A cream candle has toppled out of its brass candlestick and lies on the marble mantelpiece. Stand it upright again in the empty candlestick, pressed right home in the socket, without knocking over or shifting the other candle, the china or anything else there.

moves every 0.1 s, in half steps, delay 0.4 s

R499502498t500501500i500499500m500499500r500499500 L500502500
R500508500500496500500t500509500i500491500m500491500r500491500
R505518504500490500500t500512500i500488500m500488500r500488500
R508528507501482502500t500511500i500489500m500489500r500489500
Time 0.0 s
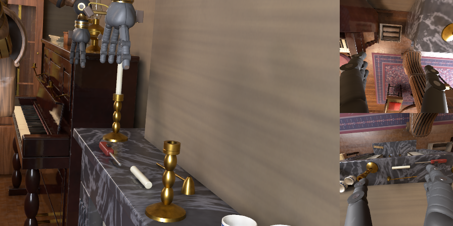C510 R469523551500600500464500593126t500425645i523574647m500574647r477574647e400473499 L407543746500600500536500407126t500576645i523426647m500426647r477426647e330450738

R512534509501476502500t500508499i500490499m500490499r500490499
R515540510500472500500t500507499i500489499m500489499r500489499
R516542512500468500500t500506500i500489500m500489500r500489500
R516544512498466501500t500507500i500488500m500488500r500488500
R515546510498466501500t500507500i500487500m500487500r500487500
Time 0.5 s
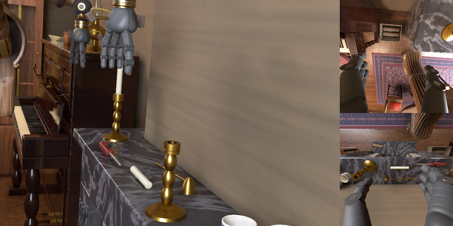C510 R470527552499600501454499589107t500436646i523561647m500561647r477561647e402473499 L407543746500600500536500407126t500576645i523426647m500426647r477426647e330450738

R513546511500466500500t500508500i500488500m500488500r500488500
R514546513502466499500t500509500i500495500m500495500r500495500
R515548510500466500500t500510499i500496500m500496500r500496500
R514552508500466500500t500511500
R513552511502466499500t500510500
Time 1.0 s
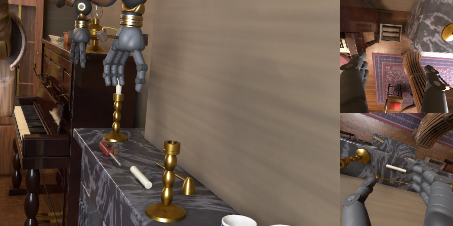C510 R474538555498600499429499570080t500445645i523543647m500543647r477543647e408471503 L407543746500600500536500407126t500576645i523426647m500426647r477426647e330450738

R511552512502466499500t500506500i500495500m500495500r500495500
R511550507502466499500t500503500i500499500m500499500r500499500
R511550507502466499500t500506499i500497500m500497500r500497500
R511548507502466499500t500502500i500501500m500501500r500501500
R511546507502466499500
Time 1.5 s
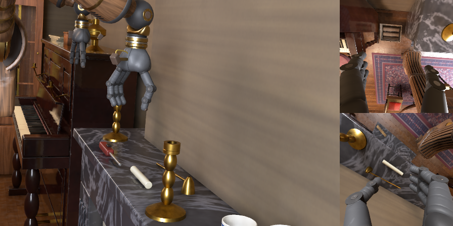C510 R479552558498600499410499543062t500458645i523538647m500538647r477538647e415471507 L407543746500600500536500407126t500576645i523426647m500426647r477426647e330450738

R511544507502466499500
R508544507502468499500
R508544507501468497500
R510542506501466497500
R507538505500468500500
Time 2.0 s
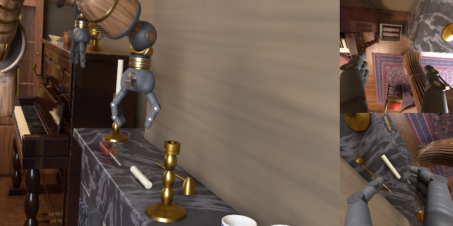C510 R482565560498600500401498511057t500461645i523536647m500536647r477536647e422471511 L407543746500600500536500407126t500576645i523426647m500426647r477426647e330450738

R507536505500472500500
R507532505499476498500
R505530504501480497500
R501526502502484499500 L497502499
R501524502500488500500
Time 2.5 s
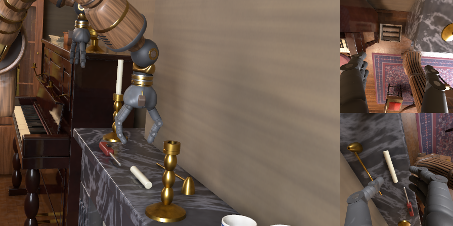C510 R484576562499600500402499480058t500461645i523537647m500537647r477537647e429472517 L407543746500600500536500407126t500576645i523426647m500426647r477426647e330450738

R501518502499492498500
R501512502
R498508501
R499504498500500500500
hold
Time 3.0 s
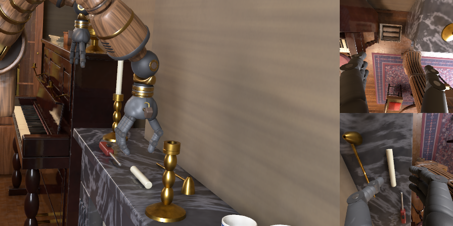C510 R485583563500600500407500464058t500461645i523537647m500537647r477537647e434472521 L407543746500600500536500407126t500576645i523426647m500426647r477426647e329450738

R500502500
Rt500501500i500499500m500499500r500499500
R504516502t500505500i500495500m500495500r500495500
R509538504
R515554505t500505500i500495500m500495500r500495500
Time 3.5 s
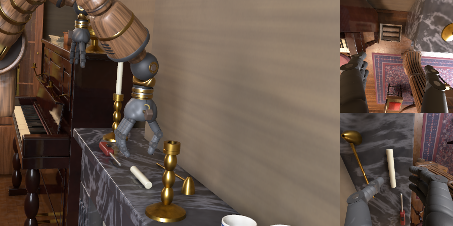C510 R485584563500600500407500463058t500461645i523537647m500537647r477537647e434473521 L407543746500600500536500407126t500576645i523426647m500426647r477426647e329450738

R515562505t500505500i500495500m500495500r500495500
R506560503t500505500i500495500m500495500r500495500 L495502499
R500550500t500505500i500495500m500495500r500495500 L495500499
R498536497t500505500i500495500m500495500r500495500 L499502498
R500524496t500506500i500495500m500495500r500495500 L501502497
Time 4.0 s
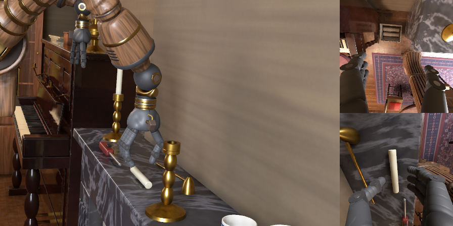C510 R488593564500600500407500463048t500466645i523532647m500532647r477532647e440474527 L407543746500600500536500407126t500576645i523426647m500426647r477426647e330450738

R502514499t500506500i500495500m500495500r500495500 L502502499
R504506502t500506500i500495500m500495500r500495500 L503502501
Rt500506500i500495500m500495500r500495500
R501502502t500506500i500495500m500495500r500495500 L502502503
Rt500506500i500495500m500495500r500495500
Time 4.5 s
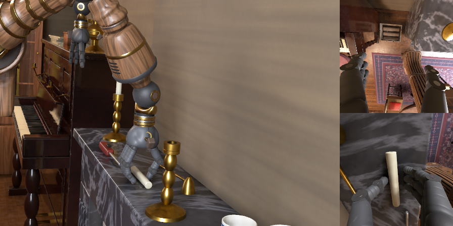C510 R488604563500600500407500463034t500473645i523525647m500525647r477525647e446479533 L406543745500600500536500407126t500576645i523426647m500426647r477426647e329450738

Rt500506500i500495500m500495500r500495500
Rt500506500i500495500m500495500r500495500
R498502501t500501500i500495500m500495500r500495500 L495502499
Rt500504498i500498499m500498499r500498499
R498504501t500510496i500497498m500497498r500497498
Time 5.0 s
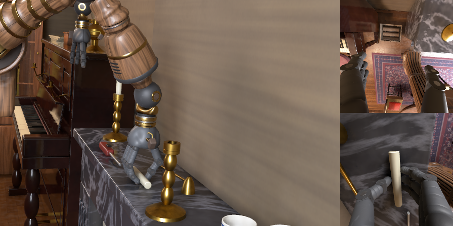C510 R489604564500600500407500463020t500480645i523518647m500518647r477518647e447479534 L407543746500600500536500407126t500576645i523426647m500426647r477426647e330450737

Rt500515493i500495497m500495497r500495497
R499494498
R499480498498498501500t500513495i500493498m500493498r500493498
R498468492495492503500
R496458484491486508500
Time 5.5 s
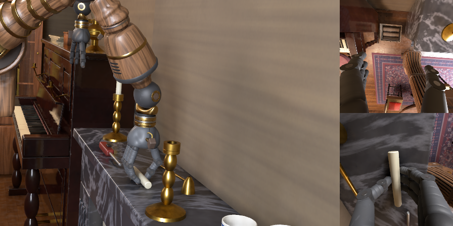C510 R489604564500600500407500463016t500482645i523516647m500516647r477516647e447479534 L407543746500600500536500407126t500576645i523426647m500426647r477426647e330450738

R494456478487480510500
R494460473484474512500
R494466469482470513500
R494470469482470513500
R495474471484470512500
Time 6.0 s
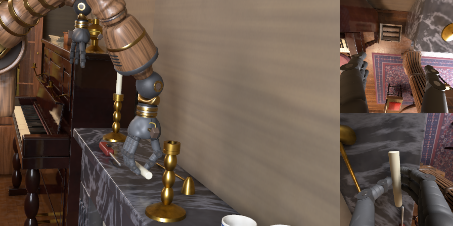C510 R488595561497600495410495456015t500483644i523516647m500516647r477516647e444475532 L407543746500600500536500407126t500576645i523426647m500426647r477426647e330450738

R495474471484470512500
R497474470484472512500
R497474470485472513500
R497474470483470514500
R498474471483470514500
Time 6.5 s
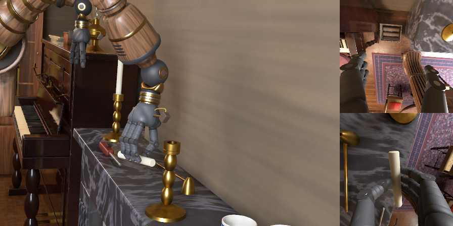C510 R486586552490597477428477435015t500483644i523516647m500516647r477516647e442471533 L407543746500600500536500407126t500576645i523426647m500426647r477426647e330450738

R498474471485470513500
R498474471485472513500
R498474471483472514500
R498474471483472514500
R499474473483472514500
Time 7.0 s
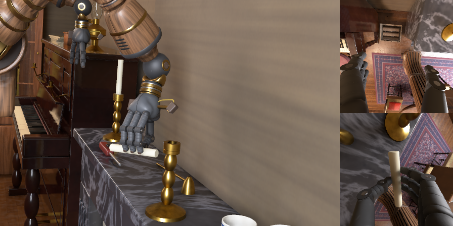C510 R485578544487590459453458423015t500483644i523516647m500516647r477516647e440468535 L407543746500600500536500407126t500576645i523426647m500426647r477426647e330450738

R497472474483472514500
R497472474483472514500
R499474475481472515500
R500474475480474514500
R500474477480474514500
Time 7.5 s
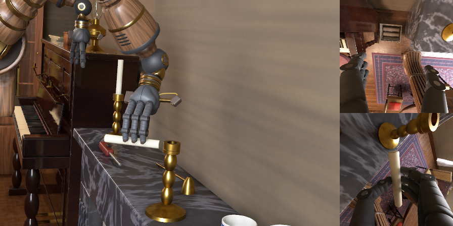C510 R485570535489581442481441422015t500483644i523516647m500516647r477516647e439466535 L407543746500600500536500407126t500576645i523426647m500426647r477426647e330450738

R500474477479474516500
R500474477479476516500
R501476478478476515500
R504478479478476515500
R507482480479476516500
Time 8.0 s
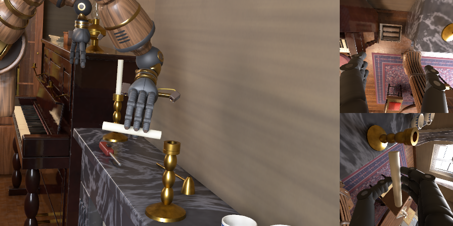C510 R485561528496567426510427433015t500483644i523516647m500516647r477516647e437465535 L407543746500600500536500407126t500576645i523426647m500426647r477426647e330450738

R507482480479476516500
R508484482478476517500
R511484482478476517500
R512486481478478517500t500511496
R513488483479478519500
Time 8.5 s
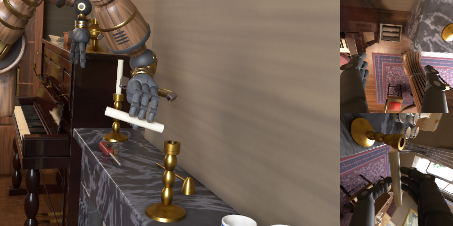C510 R487554522505551414536419454015t500483644i523516647m500516647r477516647e437465533 L407543746500600500536500407126t500576645i523426647m500426647r477426647e330450738

R514490485479478519500
R514490485479478519500
R514492485479480519500
R517494486478480517500
R518496487476480518500
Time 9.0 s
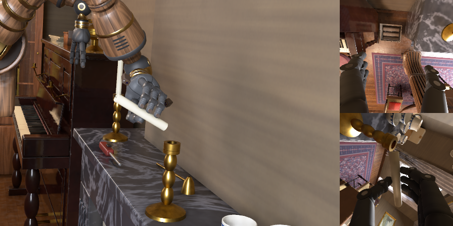C510 R490549517518535408558421481015t500483645i523516647m500516647r477516647e437468530 L407543746500600500536500407126t500576645i523426647m500426647r477426647e330450738

R516496488477480520500
R517498490476480518500
R516498488476482518500
R515500489476484518500
R514502492478486515500
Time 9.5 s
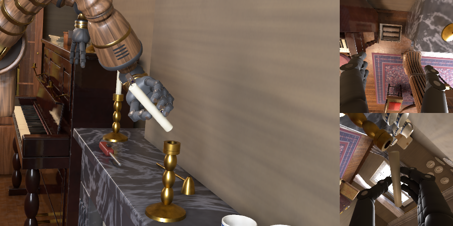C510 R495546513531519407573432510015t500483645i523516647m500516647r477516647e438474524 L407543746500600500536500407126t500576645i523426647m500426647r477426647e330450738

R512504493482488513500
R509506495484490512500
R505508497486492508500
R505508497490494506500
R503508498493496504500
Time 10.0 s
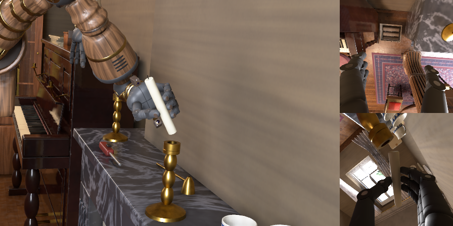C510 R500546510543506410579450535015t500483645i523516647m500516647r477516647e437482516 L407543746500600500536500407126t500576645i523426647m500426647r477426647e330450738

R503508501
hold
R501504502
hold
hold
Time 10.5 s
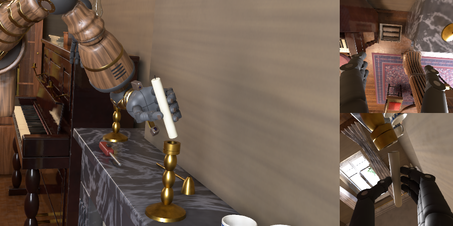C510 R501547509548500412580459544015t500483645i523516647m500516647r477516647e436487512 L407543746500600500536500407126t500576645i523426647m500426647r477426647e330450738

hold
hold
hold
R499504503
hold
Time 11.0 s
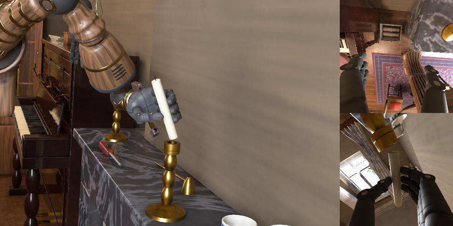C510 R501547509548500412580459544015t500483645i523516647m500516647r477516647e437487513 L407543746500600500536500407126t500576645i523426647m500426647r477426647e330450738

hold
R501504502
R501508502t500518493i500489496m500488496r500488496
R502514503t500526487i500484493m500484493r500484493
R502514503
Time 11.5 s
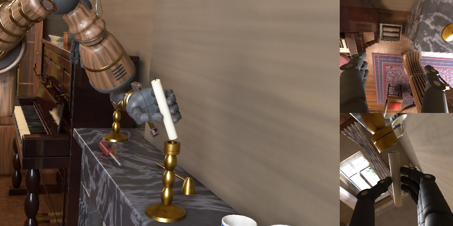C510 R501547509548500412580459544015t500483645i523516647m500516647r477516647e437487513 L407543746500600500536500407126t500576645i523426647m500426647r477426647e330450738

R500510500t500527487
R494506497501500502500
R491506496 L497502499
R491504496498500504500
R498502501493500511500 L496502500
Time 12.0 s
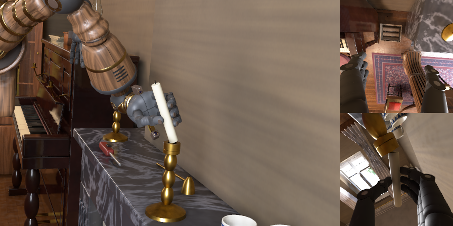C510 R502549509548500413580459544014t500483644i523515646m500515646r477515646e439487516 L407543746500600500536500407126t500576645i523426647m500426647r477426647e330450738

R509502508489500520500
R513502511487500526500
R513504511486500529500
R513504506485500530500
R514508508484500528500
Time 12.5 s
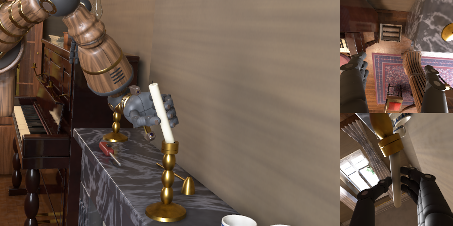C510 R500550508548500412582465545014t500483644i523516646m500515646r477514646e437488513 L406543746500600500536500407126t500576645i523426647m500426647r477426647e329450738

R514510508485500527500 L499500498
R510508506492500518500
hold
hold
hold
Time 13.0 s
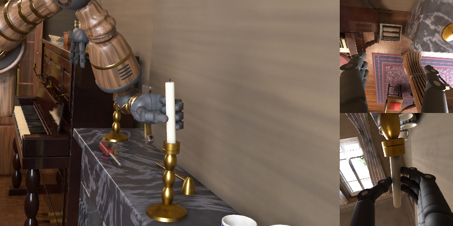C510 R505550511548500413587495548014t500483644i523516646m500515646r477514646e443484522 L406543746500600500536500407126t500576645i523426647m500426647r477426647e329450738

hold
hold
hold
R493500499
hold
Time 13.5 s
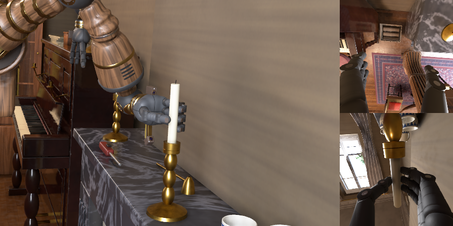C510 R506551511548500413587500548014t500483644i523516646m500515646r477514646e444483524 L407543746500600500536500407126t500576645i523426647m500426647r477426647e330450738

hold
R502502499
hold
hold
R498512501
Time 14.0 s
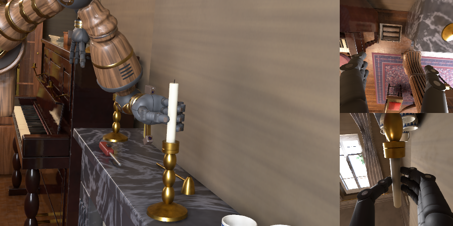C510 R505551511549500413587500549014t500483644i523516646m500515646r477514646e444483524 L407543746500600500536500407126t500576645i523426647m500426647r477426647e330450737

R499522503
R499522503
R499526503t500526487i500482492m500484493
R500528500
R500530500t500527485i500485494m500485494r500486494 L502502496
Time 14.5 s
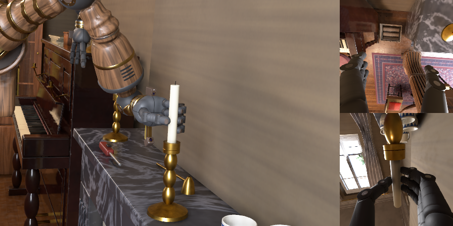C510 R506552511548500412588500548014t500483644i523516646m500515646r477514646e444484524 L407543746500600500536500407126t500576645i523426647m500426647r477426647e330450737

hold
R498530497
hold
R496530498
Rt500521490i500488496m500488496r500488496
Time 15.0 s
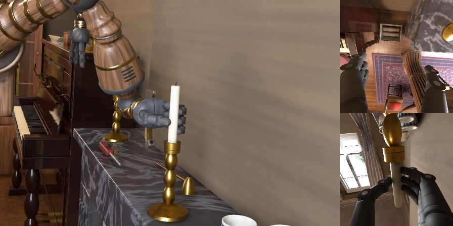C510 R506552512549498413587499549014t500484644i523516646m500516646r477515646e447484528 L406543746500600500536500407126t500576645i523426647m500426647r477426647e329450738

R495524496t500507497i500496499m500496499r500496499
R495520496t500499500i500501500m500501500r500501500
R496512498t500498500i500502500m500502500r500502500
R498500501t500497500i500502499m500503499r500503499
R497496502t500496500i500503499m500503499r500503499
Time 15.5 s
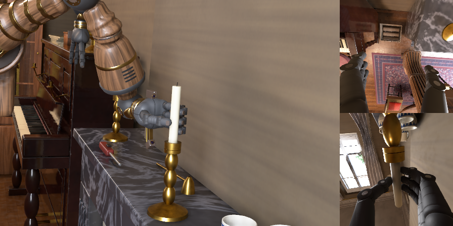C510 R506553512549498413587499549015t500484644i523516646m500516647r477516646e447484529 L406543746500600500536500407126t500576645i523426647m500426647r477426647e329450738

R490492506t500487500i500512499m500512499r500512499
R488494511t500481500i500519499m500517500r500517500
R489502518i500517500m500515500r500517500
R487506530t500489500i500509500r500510500
R478504542r500504500 L505504501
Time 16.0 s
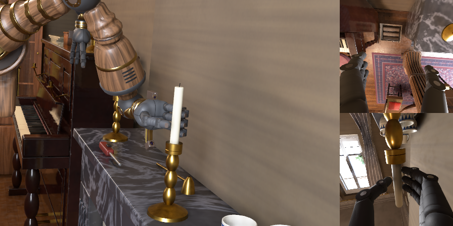C510 R506553512549500413587500549023t500480644i523521646m500521646r477521646e446484527 L407543746500600500536500407126t500576645i523426647m500426647r477426647e329450738

R456494548m500501500
R432486546
R425482534
R431484521
R445488508
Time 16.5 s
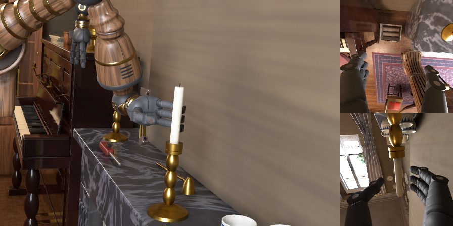C510 R501553520549500413587500549057t500463644i523538646m500537646r477537646e448480535 L407543746500600500536500407126t500576645i523426647m500426647r477426647e330450737

R465494504
R488500507
R502500508
R507502508
hold
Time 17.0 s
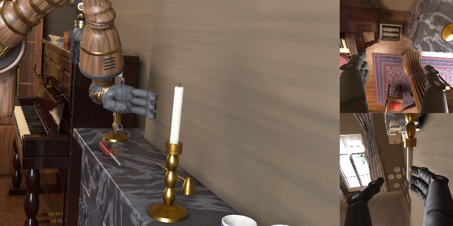C510 R483548526549501413587500549057t500462645i523538646m500537646r477537646e446473539 L407543745500600500536500407126t500576645i523426647m500426647r477426647e329450738

R502504499
hold
hold
L490502499
L492502498
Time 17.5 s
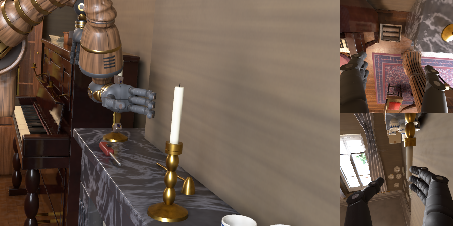C510 R484548528548500413587500548057t500462645i523538646m500537646r477537646e447472542 L407543746500600500536500407126t500576645i523426647m500426647r477426647e330450738

R496502498 L502502496
L508502498
hold
R504504502
hold
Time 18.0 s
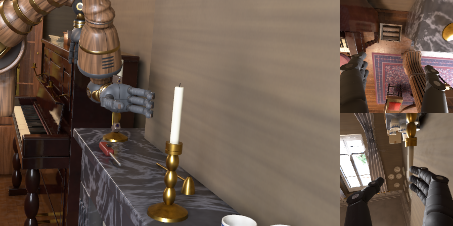C510 R482548527548500413587500548057t500462645i523538646m500537646r477537646e447473541 L405543746500600500536500407126t500576645i523426647m500426647r477426647e328451738

hold
hold
L496502498
R491502496 L491500496
R498500501
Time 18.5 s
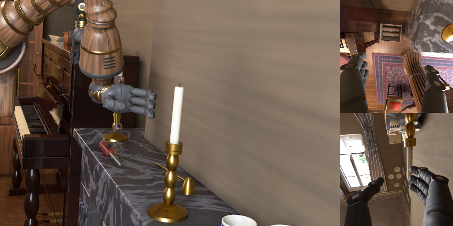C510 R484548528548500413587500548057t500462645i523538646m500537646r477537646e447473541 L407543746500600500536500407126t500576645i523426647m500426647r477426647e330450737

R504500507
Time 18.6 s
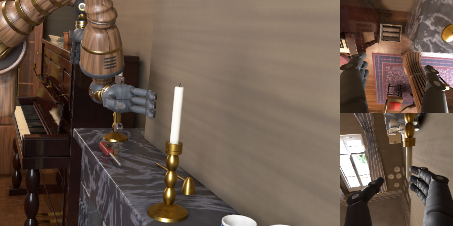C510 R484548528548500413587500548057t500462645i523538646m500537646r477537646e448473542 L408543746500600500536500407126t500576645i523426647m500426647r477426647e330450737

R504502507
R505504504
L502504499
R502504499
hold
hold
hold
hold
R488500495 L490498494
R490502494 L494500494
R498504497 L503502498
hold
hold
R504502502
hold
hold
hold
L496502498
R490500499 L491500496
R497500502 L489500497
R503502505 L495504503
R506502506 L500504504
R507504505 L504504502
L504502500
L502502499
R497502499
hold
hold
hold
R489500497 L489500497
R490502494 L493500495
R497502495 L502502496
hold
hold
L504502502
hold
hold
R497504499
hold
hold
R499502503
hold
hold
L500502500
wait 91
done
